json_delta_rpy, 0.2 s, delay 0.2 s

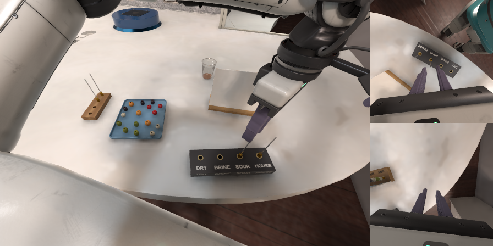R 599 -396 177, 0 0 -100, -24 -97 0, 30. L 389 -68 163, 0 0 -100, -87 50 0, 32. Base. Head 20 51. Camera 142 26 443, 60 22 -77, 34 -94 0

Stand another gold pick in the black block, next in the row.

{"left": {"position": {"x": 5.0, "y": 46.1, "z": 2.2}}}
